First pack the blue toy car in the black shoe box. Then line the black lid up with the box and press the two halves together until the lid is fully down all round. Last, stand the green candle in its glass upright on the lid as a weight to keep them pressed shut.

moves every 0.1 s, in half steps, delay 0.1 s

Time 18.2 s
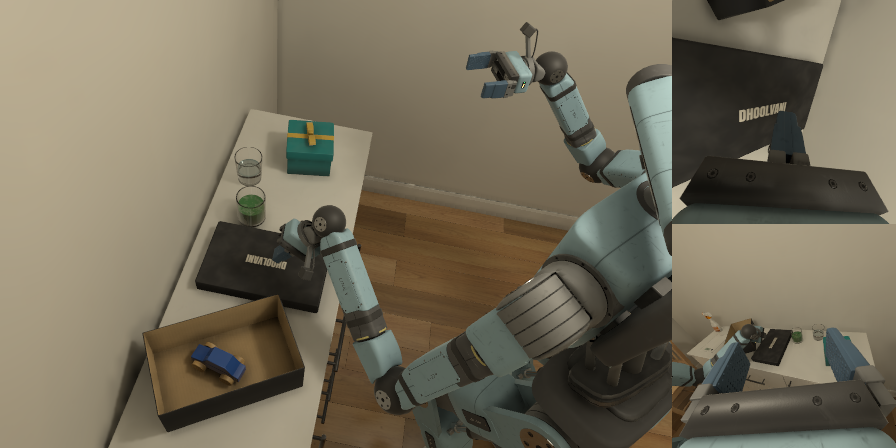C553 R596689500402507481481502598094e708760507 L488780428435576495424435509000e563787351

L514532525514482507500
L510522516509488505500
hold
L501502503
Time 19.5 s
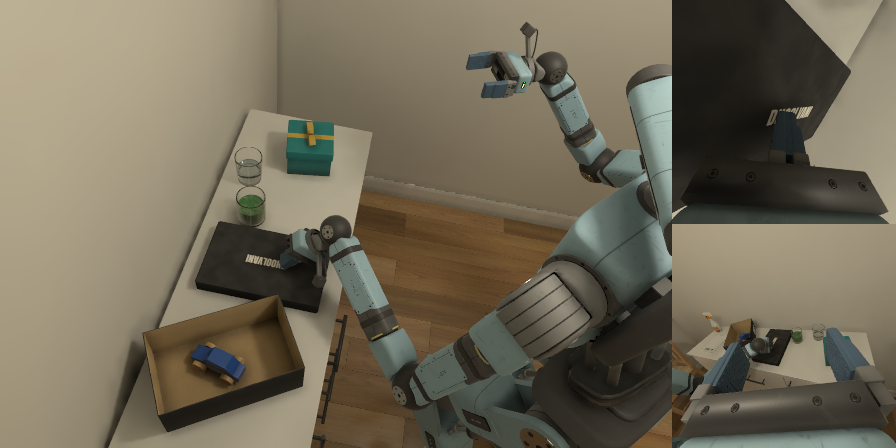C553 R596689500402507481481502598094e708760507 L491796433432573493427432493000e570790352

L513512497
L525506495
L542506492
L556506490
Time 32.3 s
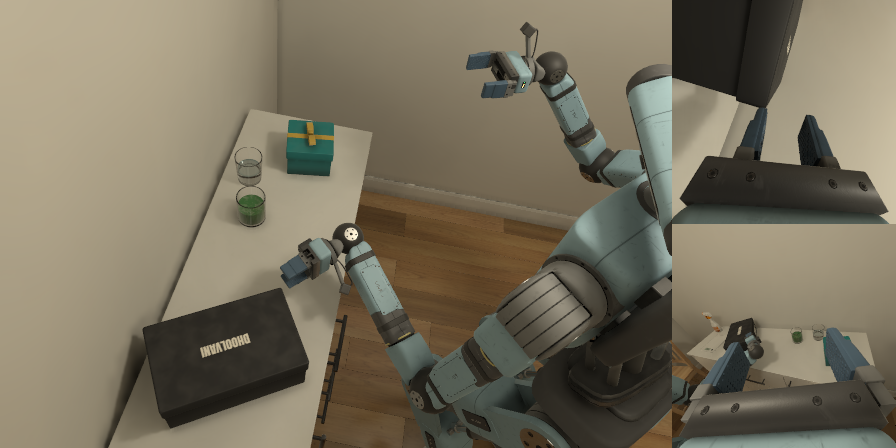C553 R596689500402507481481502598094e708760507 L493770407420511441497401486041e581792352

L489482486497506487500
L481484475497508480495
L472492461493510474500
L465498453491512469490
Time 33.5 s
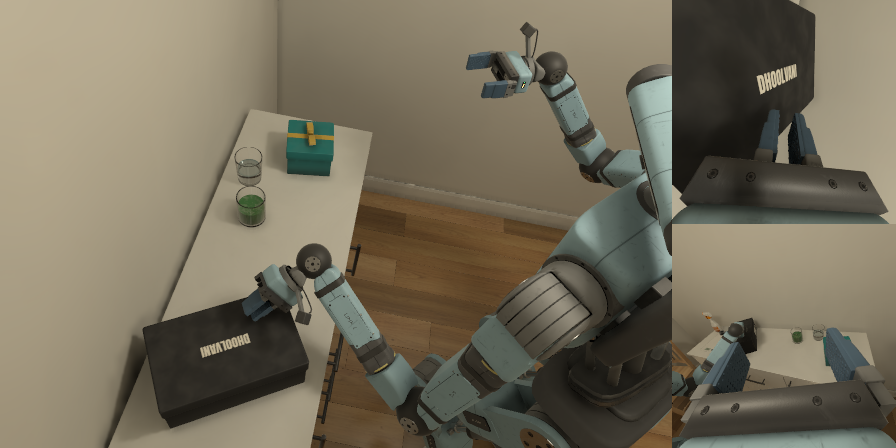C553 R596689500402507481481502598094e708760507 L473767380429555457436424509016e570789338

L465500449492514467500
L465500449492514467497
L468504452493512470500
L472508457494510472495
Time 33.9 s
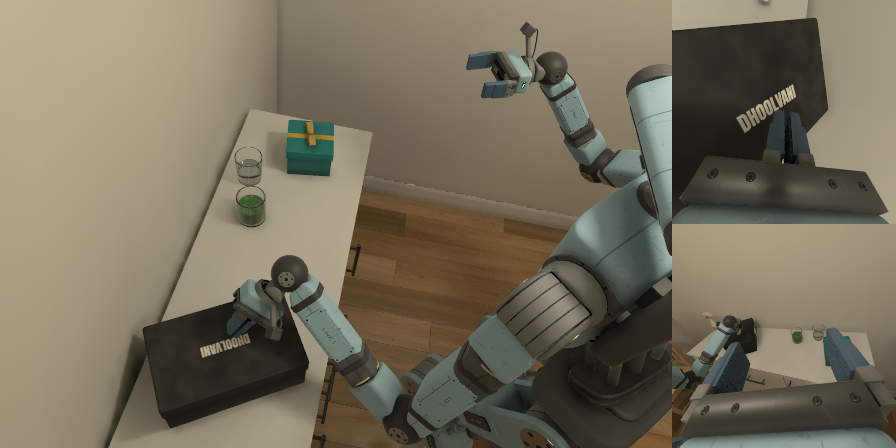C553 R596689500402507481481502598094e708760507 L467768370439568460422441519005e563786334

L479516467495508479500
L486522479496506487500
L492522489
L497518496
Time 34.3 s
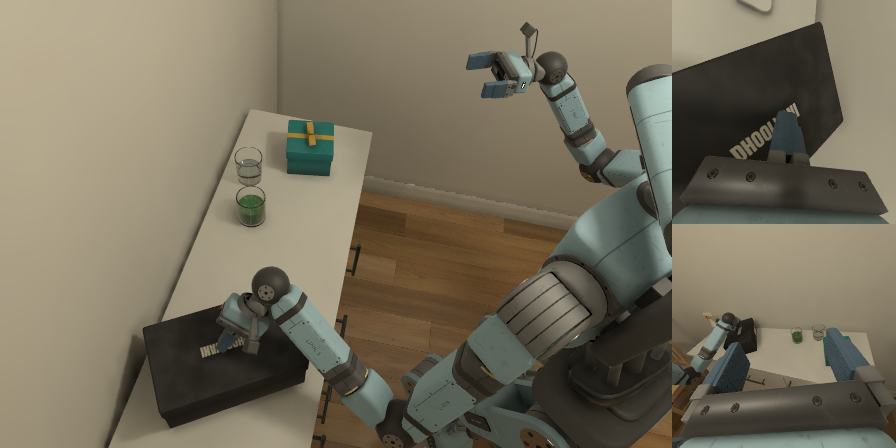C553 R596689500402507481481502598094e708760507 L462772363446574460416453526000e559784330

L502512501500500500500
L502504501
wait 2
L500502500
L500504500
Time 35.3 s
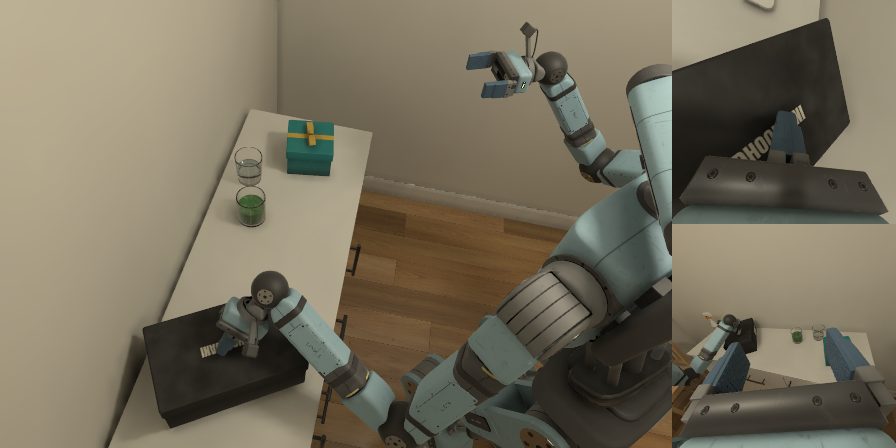C553 R596689500402507481481502598094e708760507 L462774363446574460416452526000e560785329

L500514500
L500516500
L500520500
L500522500
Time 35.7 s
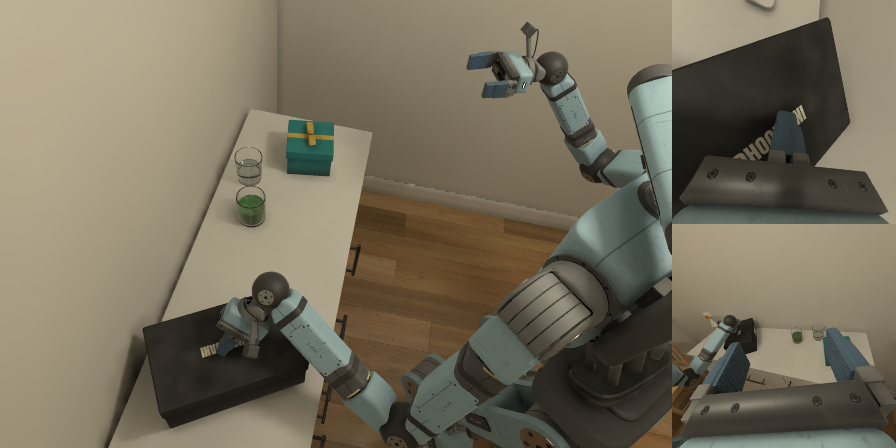C553 R596689500402507481481502598094e708760507 L462775363445574460416452526000e561785329

L500524500
L500528500500500496500
L500530500
L497504501499500497500
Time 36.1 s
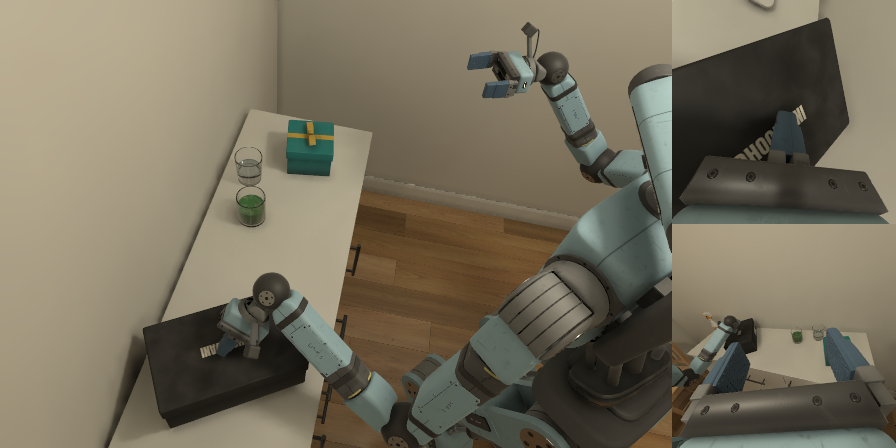C553 R597689500402507481481502598094e708760507 L463775363445573461417451525000e561785329

hold
hold
hold
hold
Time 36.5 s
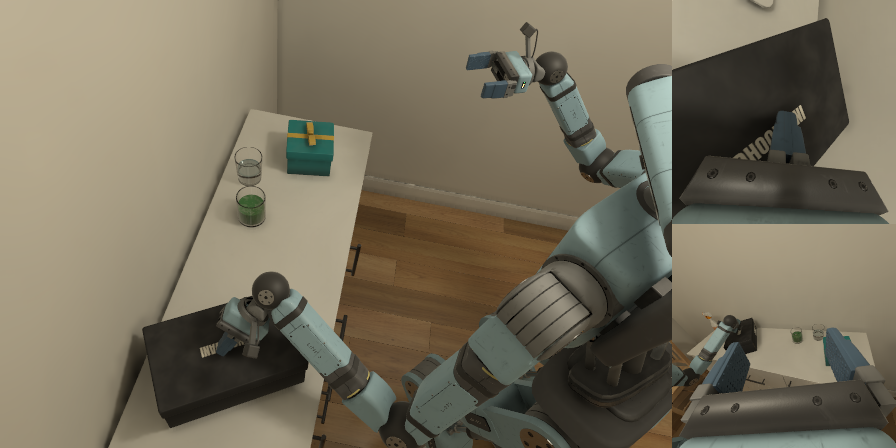C553 R596689500402507481481502598094e708760507 L462775363445573460417451526000e561785329

hold
L501492498500500496500
L502474501
L501450507498504499500
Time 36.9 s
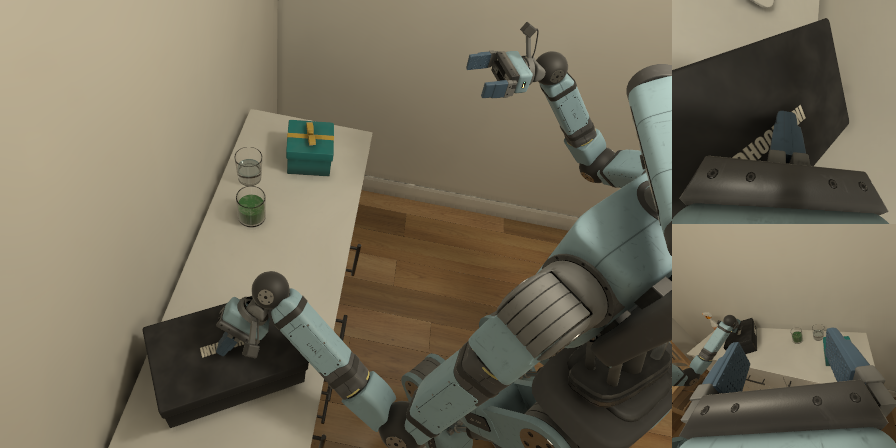C553 R596689500402507481481502598094e708760507 L462773363446574460416453526000e559784329

L503440517497508501500
L504452536496516500500
L507474553491524500510
L509492567488530501500
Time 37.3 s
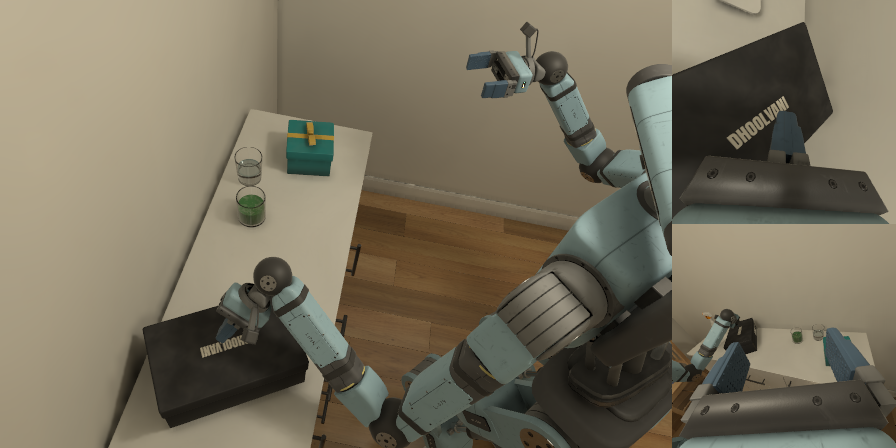C553 R596689500402507481481502598094e708760507 L463763369443573463419454535000e554782330

L511502575487534503517
L512506578487536503500
L511508580487536503508e492496507
L511510580486536502500e490496511
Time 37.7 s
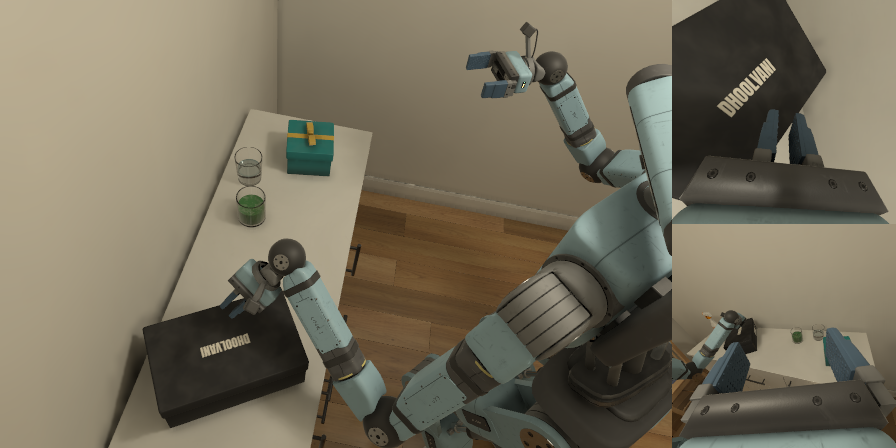C553 R596689500402507481481502598094e708760507 L465763383434569471429457556017e552781330

L512510578487536500507
L512508578488536501500
L511508580487536503508
L512508578487536503500
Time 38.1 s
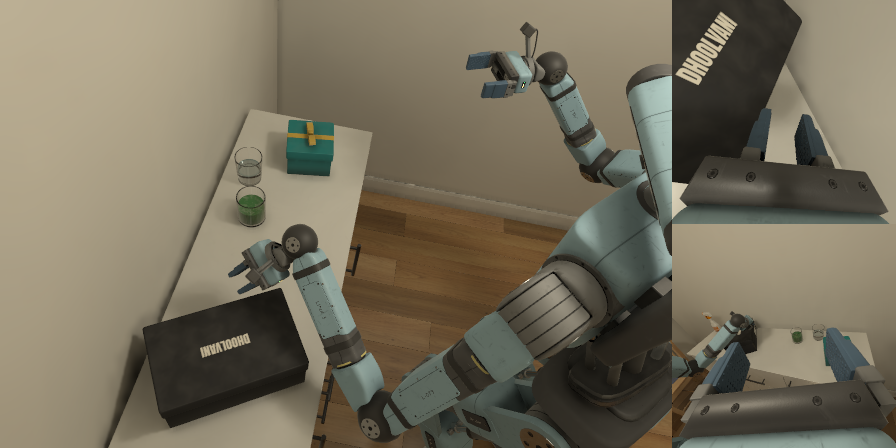C553 R596689500402507481481502598094e708760507 L468765403426566484451464579040e547779333

L512508578488536501508
L513508581488536501500
L513508581487536503507e483492525
L514508579487536503500e485492526
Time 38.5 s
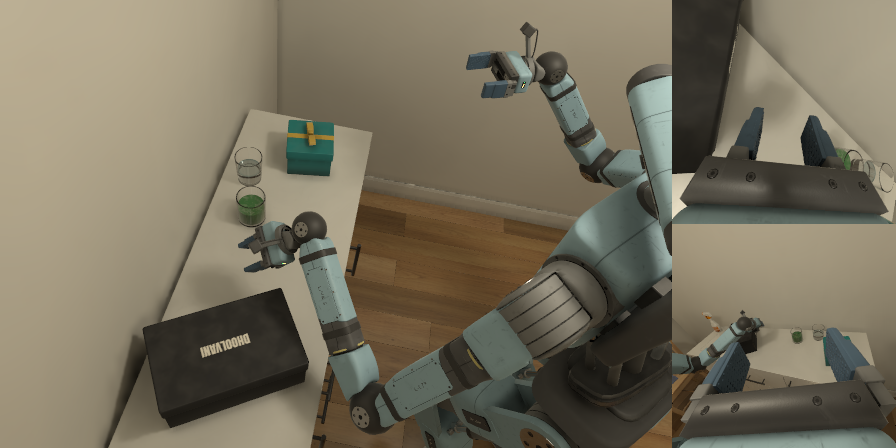C553 R596689500402507481481502598094e708760507 L471767421423564498475472593055e543777338

L514508579487536500508e482490527
L514508579487536500500e481488529
L514510579488536501508e481488529
L514508579487536503500e482488531
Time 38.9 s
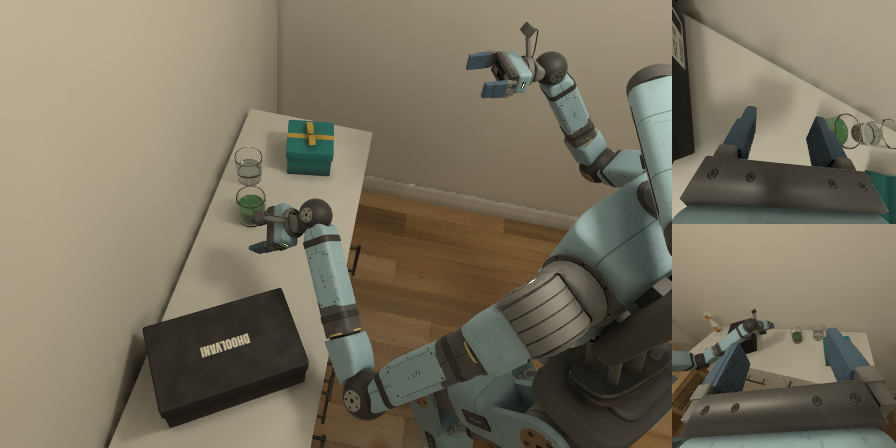C553 R596689500402507481481502598094e708760507 L474769438424564512501482598071e539774344

L514508579487536503507
L516508580488536501500
L517508578488536501508
L514508574488534501500
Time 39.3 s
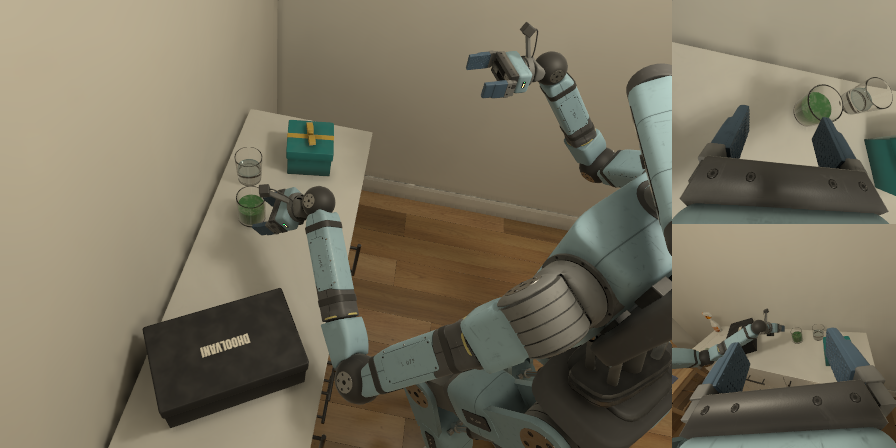C553 R596689500402507481481502598094e708760507 L477771456428564526528492596086e535771352

L513508567488532501508
L510506550491524500500
L506502532496514500500
L503500515500508500500
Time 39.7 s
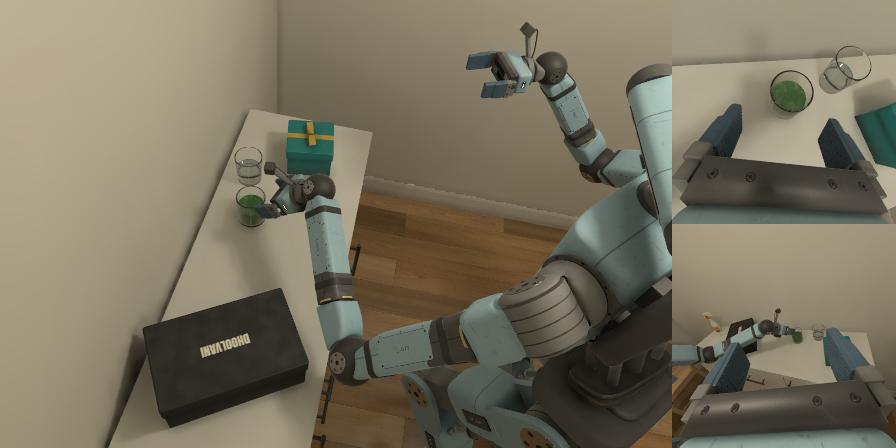C553 R596689500402507481481502598094e708760507 L480772469434567535547500588094e532768359

hold
L500502500500500500500
hold
L499502502
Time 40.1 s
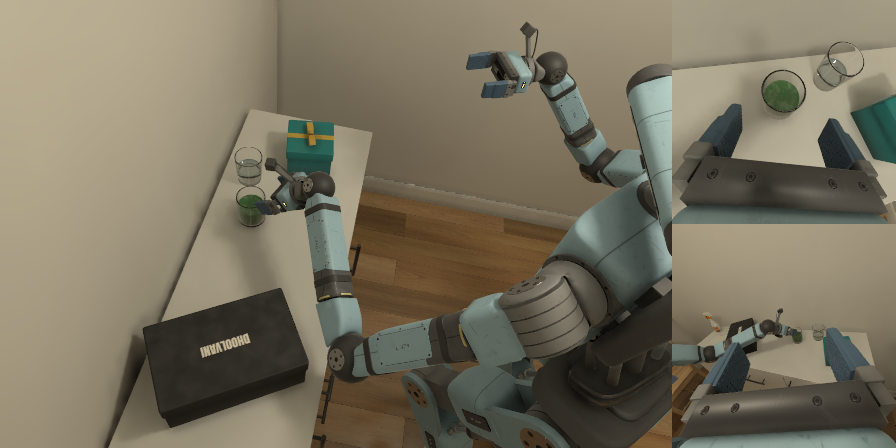C553 R596689500402507481481502598094e708760507 L480772470435566537549500587094e532768359

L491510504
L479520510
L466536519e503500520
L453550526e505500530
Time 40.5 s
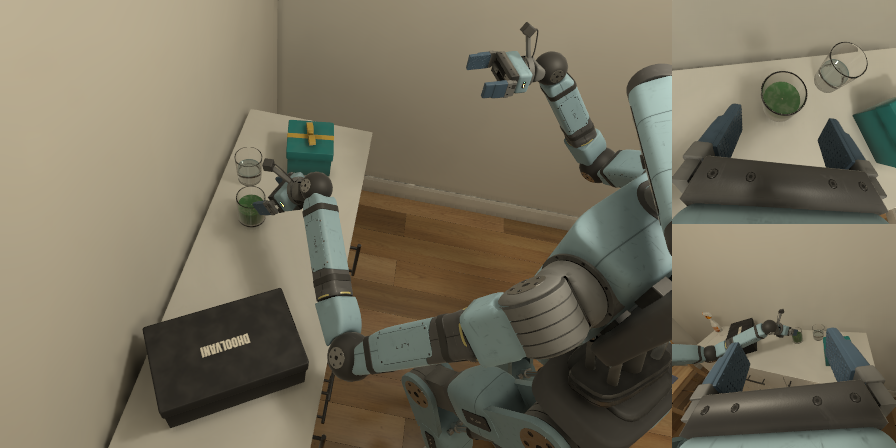C553 R596689500402507481481502598094e708760507 L477775472435566537549500587094e532768361

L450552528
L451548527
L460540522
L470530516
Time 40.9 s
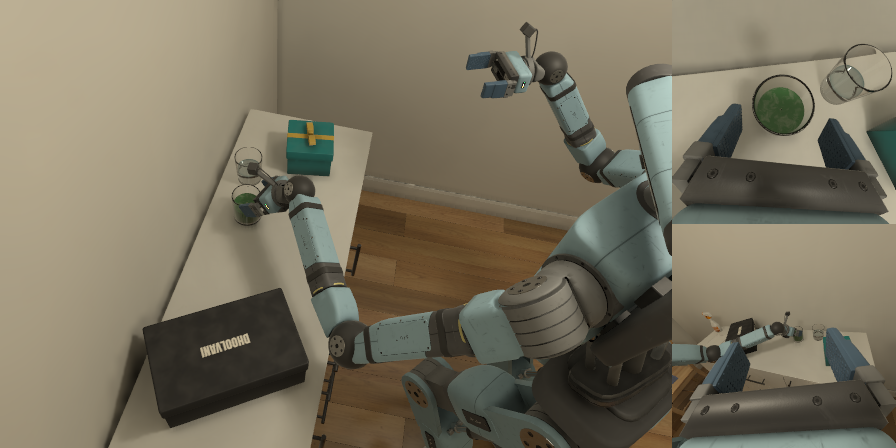C553 R596689500402507481481502598094e708760507 L466786477435567536549500587094e532766368

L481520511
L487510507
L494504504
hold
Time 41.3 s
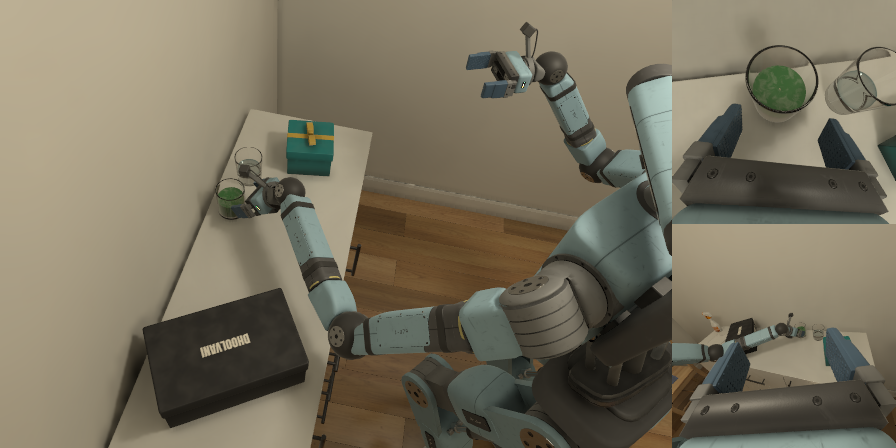C553 R596689500402507481481502598094e708760507 L462790480435566537549500587094e532765371

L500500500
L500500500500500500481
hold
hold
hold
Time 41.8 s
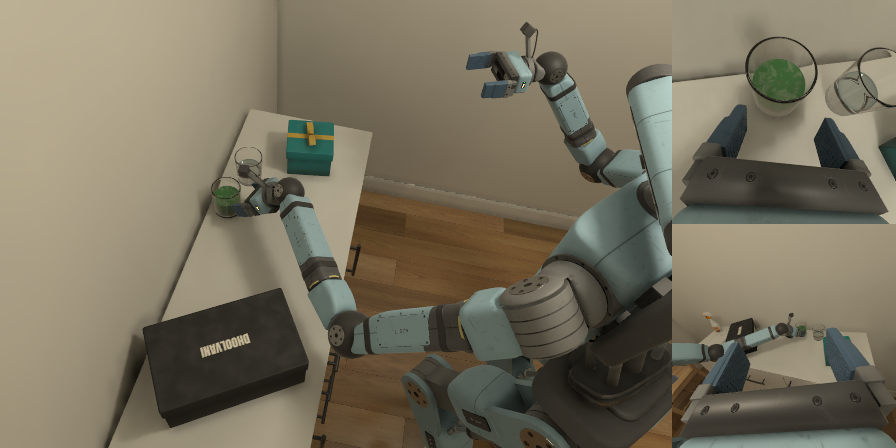C553 R596689500402507481481502598094e708760507 L462790480435566537549500587075e532765371

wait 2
L496500498500500500519
L492500498
L482500500
L471500503
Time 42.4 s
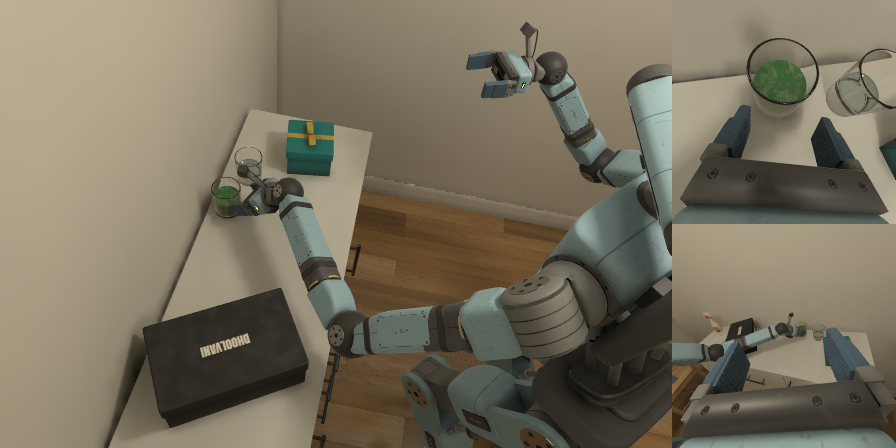C553 R596689500402507481481502598094e708760507 L461790480435566537549500587094e531764371

L461500510
L454500515
L453500521
L454500524
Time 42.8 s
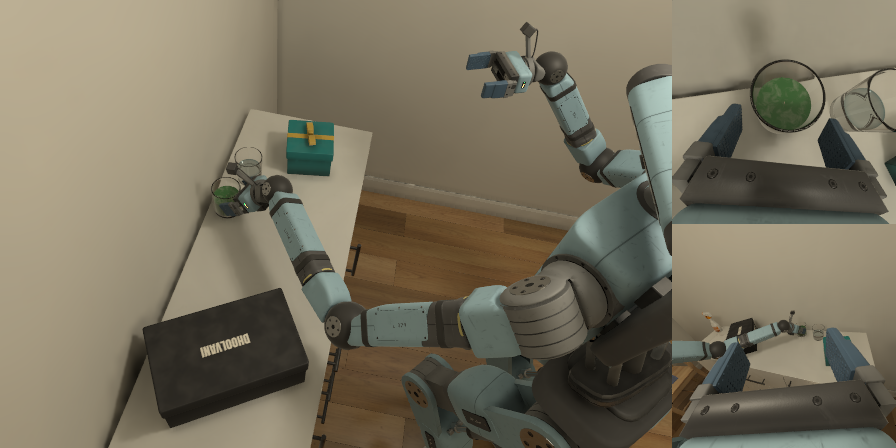C553 R596689500402507481481502598094e708760507 L452791482435566537549500587094e529759378

L462500521
L475500514
L487498507
L496498503
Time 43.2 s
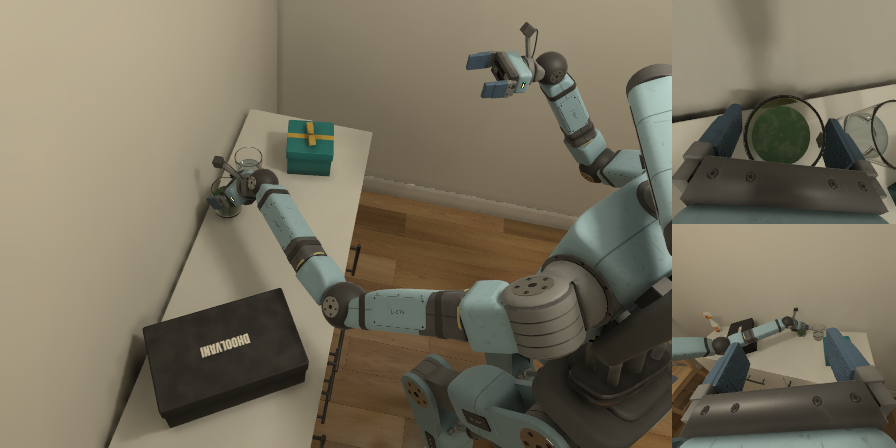C553 R596689500402507481481502598094e708760507 L445791486435567537549500587094e527755384

hold
L501502498500500500481
hold
hold
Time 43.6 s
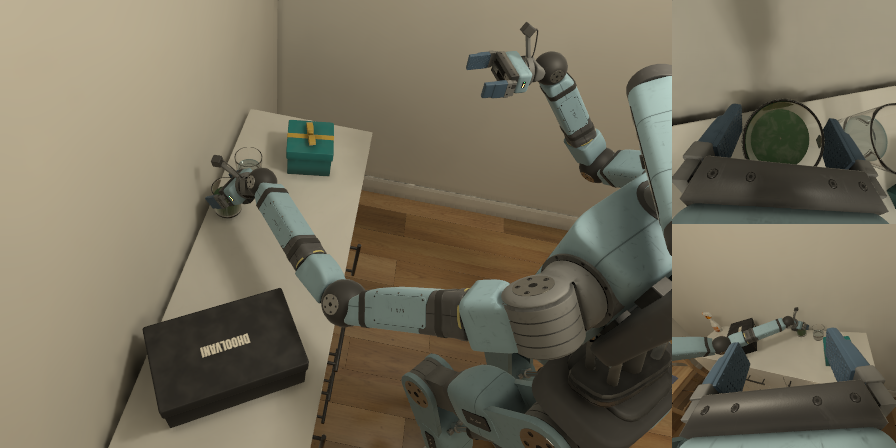C553 R596689500402507481481502598094e708760507 L445791486435566537549500587094e527755384

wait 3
L500500500500500500494
hold
hold
L500486500
L500470500
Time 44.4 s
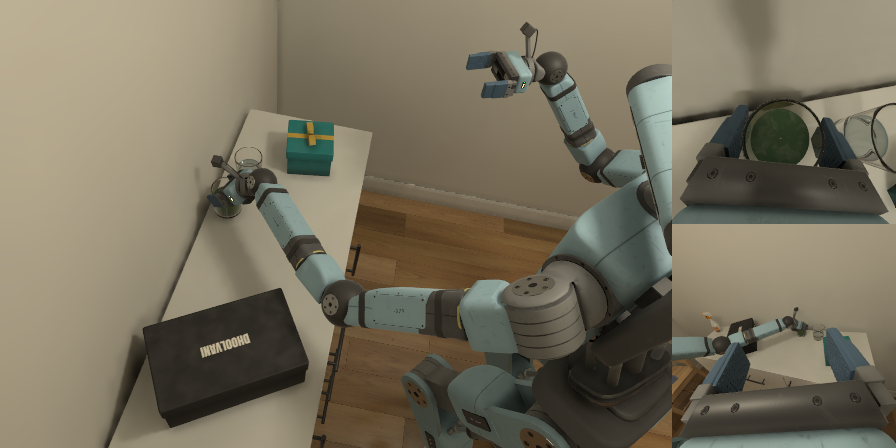C553 R596689500402507481481502598094e708760507 L445790486435567536549500587080e527755384

L500442496
L503420490e488494485
L504406479e486494475
L505402469e480492465
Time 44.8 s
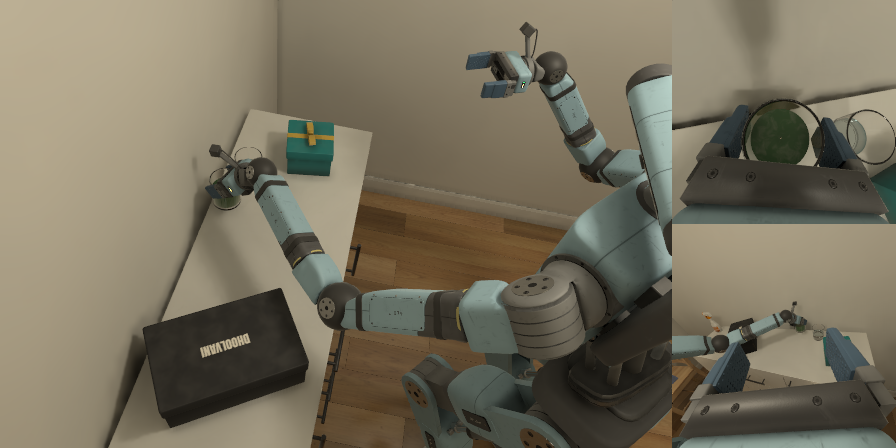C553 R596689500402507481481502598094e708760507 L445775484435567537549500587080e524754380

L505400460e476492459
L507406452500502500500
L507424437
L510446422
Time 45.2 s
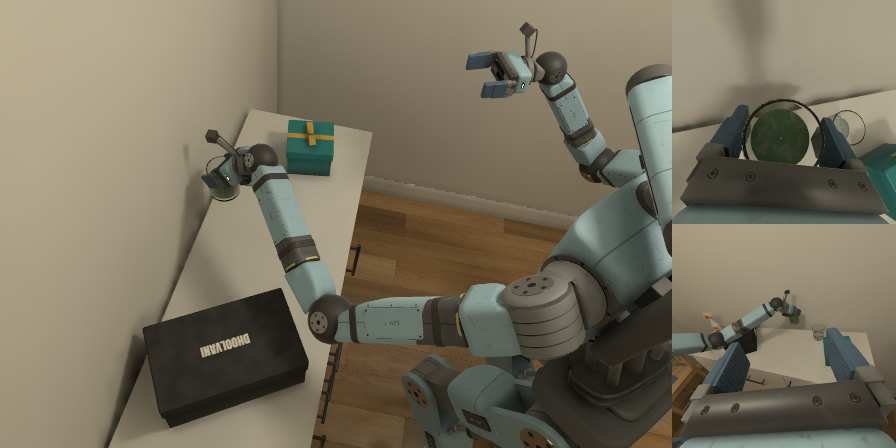C553 R596689500402507481481502598094e708760507 L447756473435567537550500587080e519752369

L511472407
L512490396500502500500e498514398
L514498393
L515498391
